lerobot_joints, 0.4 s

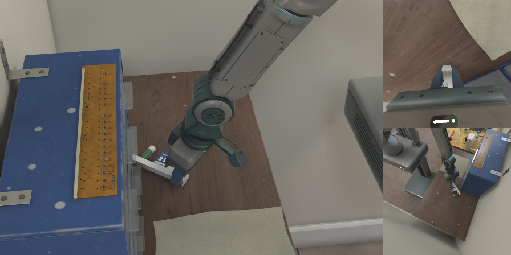R joints -109 53 -21 104 15 11 30, 79 560 22, 20 26 -94, -80 60 -1, 21. Torso joints 572. Camera -790 608 850, 77 -6 -63, -10 -99 -2
{"j1.pos": -109.1, "j2.pos": 53.2, "j3.pos": -21.2, "j4.pos": 103.9, "j5.pos": 15.2, "j6.pos": 11.5, "j7.pos": 30.4, "grip.pos": 19, "t1.pos": 572.4}

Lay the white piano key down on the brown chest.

{"j1.pos": -106.1, "j2.pos": 51.8, "j3.pos": -19.7, "j4.pos": 107.4, "j5.pos": 14.4, "j6.pos": 8.5, "j7.pos": 28.6, "grip.pos": 0, "t1.pos": 572.4}
